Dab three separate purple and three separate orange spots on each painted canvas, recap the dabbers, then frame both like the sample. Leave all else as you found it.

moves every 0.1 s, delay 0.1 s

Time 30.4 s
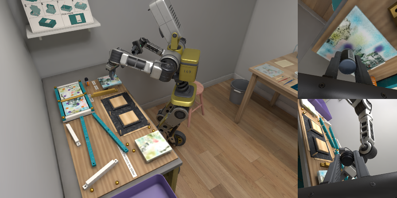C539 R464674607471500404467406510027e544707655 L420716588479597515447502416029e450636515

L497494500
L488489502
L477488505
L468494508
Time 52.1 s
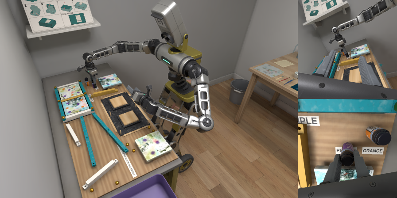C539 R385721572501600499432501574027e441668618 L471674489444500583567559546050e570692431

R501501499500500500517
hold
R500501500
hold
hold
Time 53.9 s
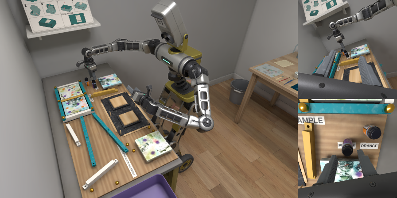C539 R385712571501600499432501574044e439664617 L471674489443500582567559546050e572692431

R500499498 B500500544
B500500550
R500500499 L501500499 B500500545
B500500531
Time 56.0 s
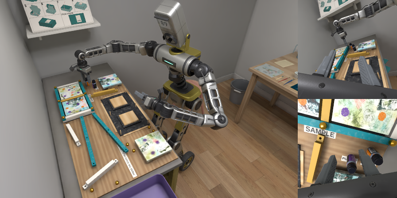C539 R375710565500600500416500555049e432661607 L482674476430500572558559556050e590692437

R483497541500496501500
R487498531500497501500
R492499519
R496499509501499500500
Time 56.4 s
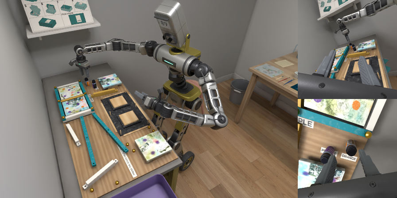C539 R369709578500600500414500551049e433660610 L482675476430500572558559556050e590692437

hold
hold
hold
R500505499
R500510500
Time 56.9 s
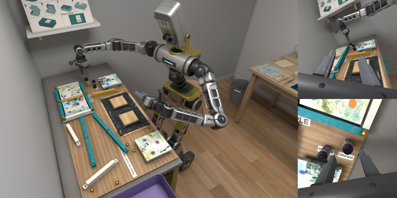C539 R368709579500600500414499550049e433660610 L482675476430500572558559556050e590692437

R500516501
R499520501
R499520500
R500517500
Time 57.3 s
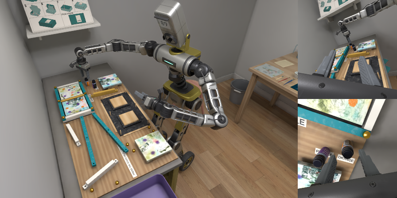C539 R368717579500600500414499550049e434662610 L482675476430500572558559556050e590692437

R501512499499500500500
R501508500
hold
R500501500
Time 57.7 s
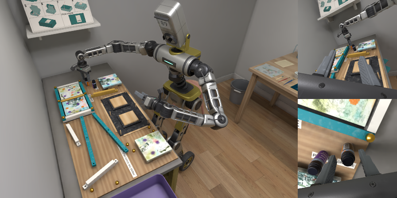C539 R368721579500600500414500550049e434663610 L482675476430500572558559556050e590692437

R500500500500500500460
R500500500500500500460
R500500500500500500466
hold
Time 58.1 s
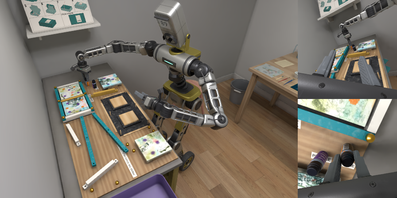C539 R368722579500600500414500550028e434664610 L482675476430500572558559556050e590692437

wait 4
R500494500
R500486500
R500474500 L501500501
R502465498500500499500 L502500502501500499500
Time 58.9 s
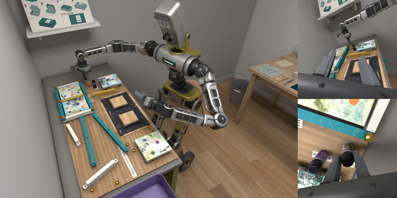C539 R368717579500600500414500550028e434662610 L482675476430500572558559556050e590692437

R509465493498502497500 L502500502
R518471486495504495500 L502500503501500499500
R531479478491506491500 L502500504502500498500
R541485471488508487500 L503500504502500498500
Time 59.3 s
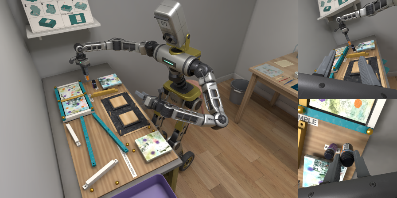C539 R374703575505600494416507554028e435659613 L483674478430500572559557557050e591692437

R546489467487510485500 L504500504502500498500
R547489465487510484500 L504500505502500497500
R547489466488510484500 L504500506503500497500
R547489466488509483500 L504500506503500497500
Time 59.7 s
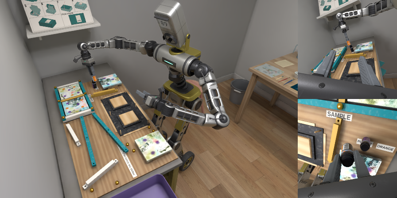C539 R394698561524594474429535561028e438658619 L484674480430500572561552559050e593691437

R547488465488509483500 L505500507503501497500
R546488465489509483500 L505500507503501497500
R547488466490508482500 L505500507503500497500
R547487466490508481500 L505500508503500497500
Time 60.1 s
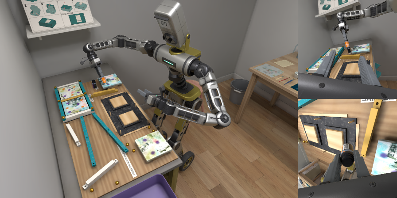C539 R412694548539582458446558562028e440658622 L486675482431500572564547561050e594691437

R546487466490508481500 L505500507503500497500
R545487467490507481500 L505500506503500497500
R545486467490506480500 L505500506503500497500
R545486467491506480500 L504500506502500497500
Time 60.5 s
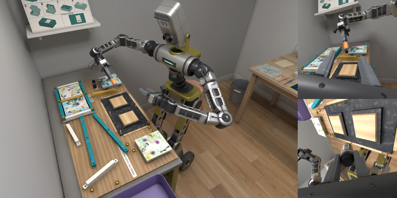C539 R435687532556558441475580555028e443657625 L488674486431500572566541563050e597690437

R545486467492505480500 L503500505502500498500
R545486467492505479500 L503500504502501499500
R545486467492504479500e494507492 L503500503502501498500
R544486468492503480500 L502500503
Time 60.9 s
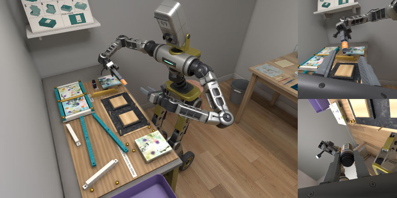C539 R456681518565532432505588546028e441660623 L490675488431500572567537564050e598689437

R542486469492503481500 L501500502501500499500
R538488472493502481500 L501500502
R528491479495501486500
R517495487497501491500
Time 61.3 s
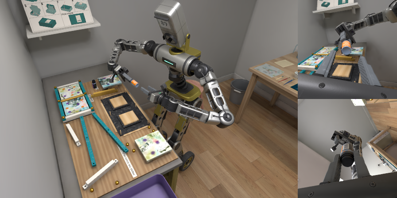C539 R473675506569506428531588537028e438667616 L490674489431500573568535565050e598689437

R508498493498501496500
hold
R500500500
hold
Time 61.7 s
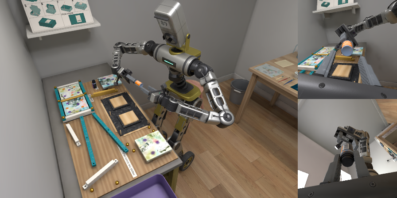C539 R476674503569500427536587534028e438669615 L490674489431500573568535565050e598689437

hold
L497500504
L493500509
L487499515501500499500
L482499519
